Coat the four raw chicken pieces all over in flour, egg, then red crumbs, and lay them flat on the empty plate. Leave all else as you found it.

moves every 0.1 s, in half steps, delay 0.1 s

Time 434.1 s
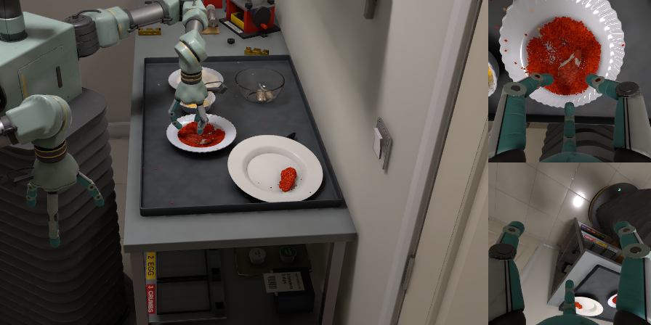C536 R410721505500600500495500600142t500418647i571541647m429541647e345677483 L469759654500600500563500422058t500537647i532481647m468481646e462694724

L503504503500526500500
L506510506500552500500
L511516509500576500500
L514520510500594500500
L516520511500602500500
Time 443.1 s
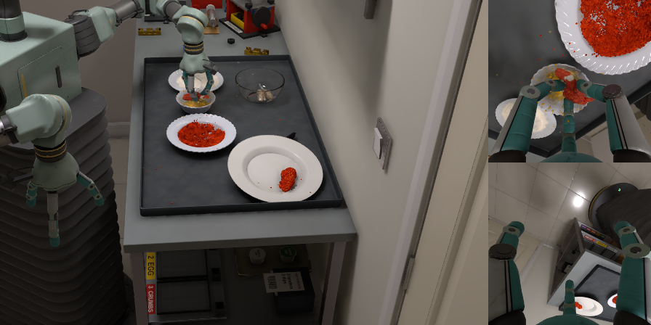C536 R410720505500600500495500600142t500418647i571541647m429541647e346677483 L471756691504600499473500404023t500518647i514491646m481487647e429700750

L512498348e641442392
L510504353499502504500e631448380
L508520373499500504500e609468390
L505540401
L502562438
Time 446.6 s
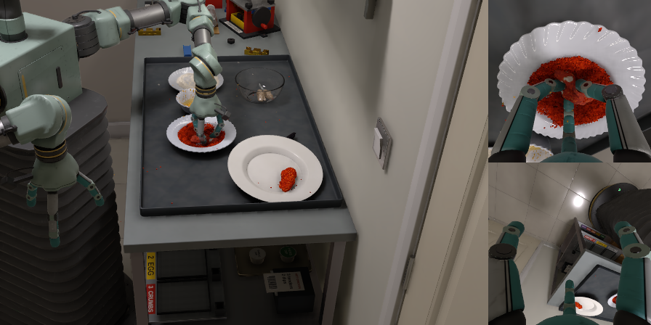C536 R410721505500600500495500600142t500418647i571541647m429541647e345677483 L479771656500600500472500404023t500518647i514491646m481487647e463695723

hold
hold
hold
hold
hold
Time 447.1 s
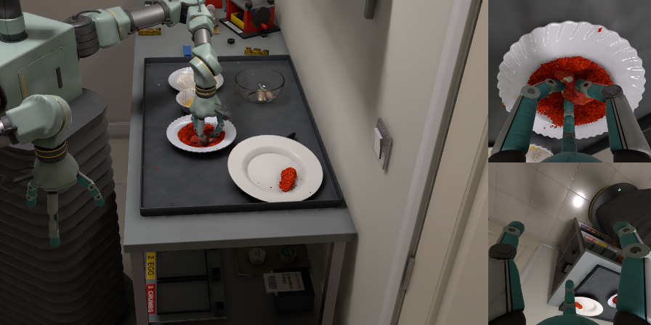C536 R410721505500600500495500600142t500418647i571541647m429541647e345677483 L479771656500600500472500404023t500518647i514491646m481487647e463695723

Lt500495498i495504497m505505497
Lt500502499i502500499m500502498
Lt500512500i512494500m493498500
Lt500515500i515492500m490496500
Lt500513499i514492500m490496500
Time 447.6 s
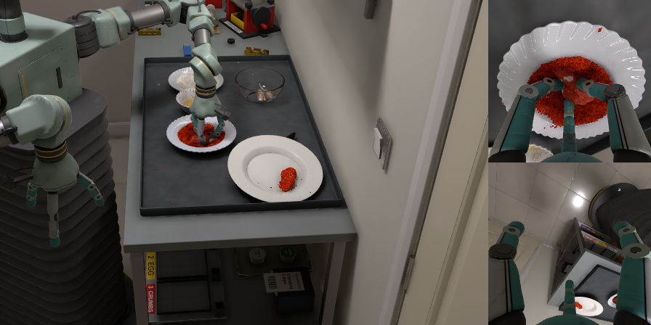C536 R410721505500600500495500600142t500418647i571541647m429541647e345677483 L479771656500600500472500404031t500524647i518490646m478486646e463695723

Lt500507500i508495500m494497500
Lt500502500i503498500m498499500
hold
hold
hold
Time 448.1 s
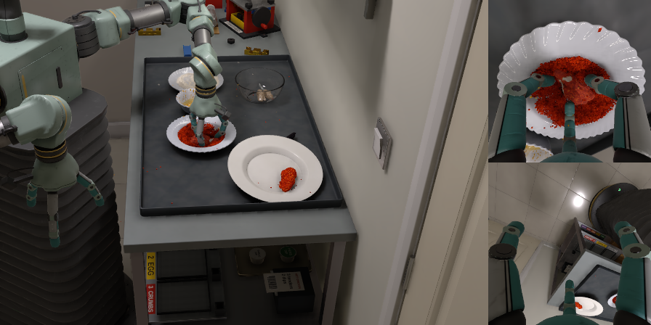C536 R410721505500600500495500600142t500418647i571541647m429541647e345677483 L479771656500600500472500404054t500535646i530482646m469483646e463695723

hold
hold
hold
hold
hold
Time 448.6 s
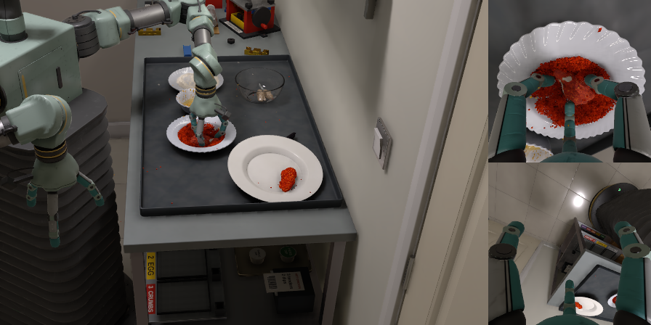C536 R410721505500600500495500600142t500418647i571541647m429541647e345677483 L479771656500600500472500404054t500535646i530482646m470483646e463695723

hold
hold
hold
L498488501
L498478501500498500500t500504500i504498500m497498500
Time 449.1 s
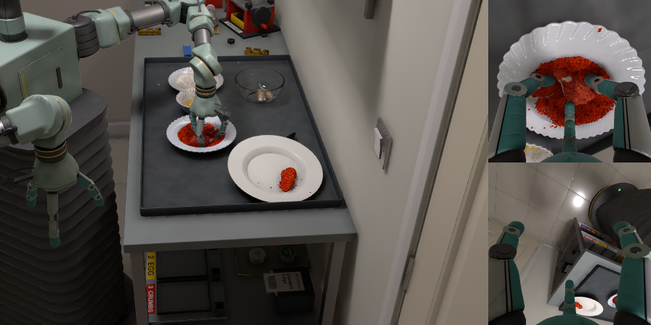C536 R410721505500600500495500600142t500418647i571541647m429541647e345677483 L479771656500600500472500404054t500535646i530482646m470483646e463695723

L497464499500488500500
L495458497500472500500t500503500
L494464496500446500500
L492476494500422500500
L490488495500406500500e504502494
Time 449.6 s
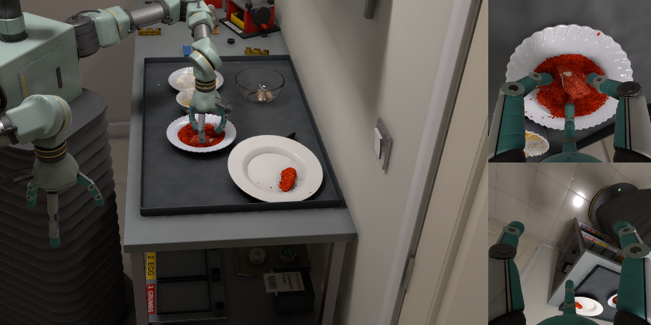C536 R410721505500600500495500600142t500418647i571541647m429541647e345677483 L478766655500600500485500401061t500539647i534480646m467481646e462693723

L489494493500398500500e505506496
L489498493499394498500e506506492
L489498493499394498500
L490502495499402498500
L492504494498414501500
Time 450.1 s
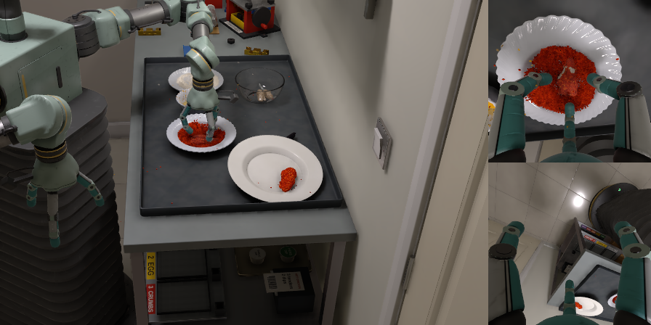C536 R410721505500600500495500600142t500418647i571541647m429541647e345677483 L477765654501600500551499414062t500539647i534480646m467481646e463694723

L494514496498438501500
L495526497500462500500
L497530499500482500500
L498526501t500496500i497502500m503502500
L499518503t500495500i496502500m504502500
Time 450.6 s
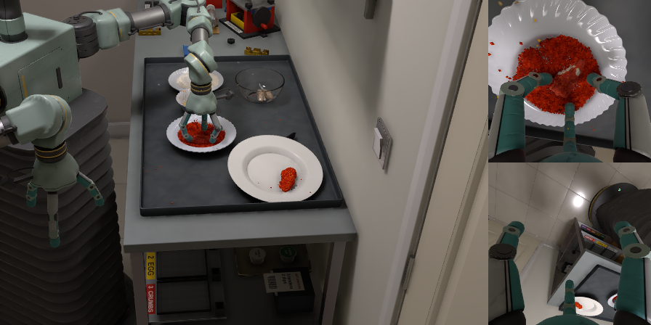C536 R410721505500600500495500600142t500418647i571541647m429541647e345677483 L476768653501600500581499442062t500539647i534480646m467481646e463697722

Lt500495500m504502500
L497504503t500495500i496502500m504502500
L499502503t500495500i496502500m504502500
L499502503t500495500i496502500m504502500
L499502503t500495500i496502500m504502500
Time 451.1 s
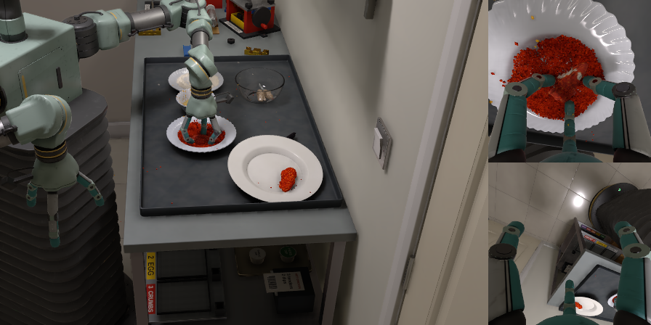C536 R410721505500600500495500600142t500418647i571541647m429541647e345677483 L476771653501600499582499443048t500531646i529483646m472484646e463698722

Lt500495500i496502500m504502500
Lt500495500i496502500m504502500
Lt500495500i496502500m504503500
Lt500495500i496503500m505503500
Lt500494500i495503500m505503500
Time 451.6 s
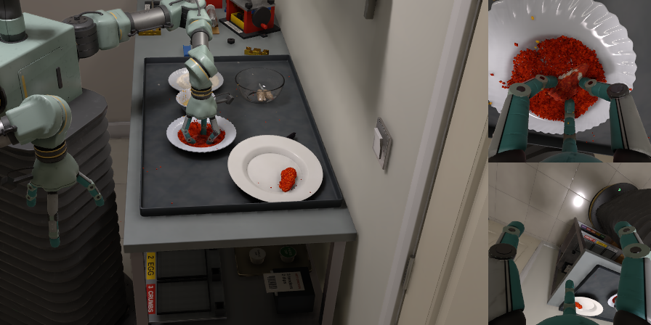C536 R410721505500600500495500600142t500418647i571541647m429541647e345677483 L476771654501600499582499443039t500525647i526485647m475486647e463698722

Lt500494500m506503500
Lt500493499i494503499m506503499
Lt500493499i496502499m507504499
Lt500495499i498501499m507504499
Lt500498499m507504499
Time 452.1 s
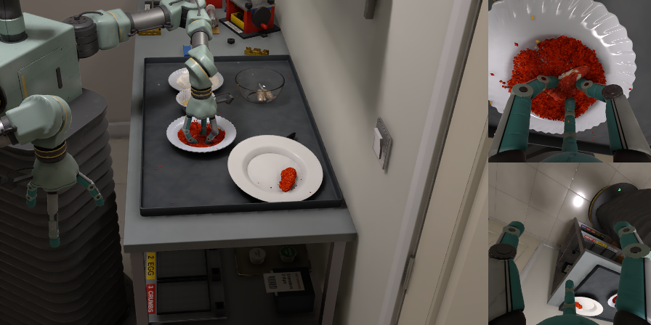C536 R410721505500600500495500600142t500418647i571541647m429541647e345677483 L476771654501600499582499443032t500519648i524486648m478488648e463698722

Lt500495498i494504498m507503497
Lt500492496i490507496m509504495
Lt500492497
hold
hold
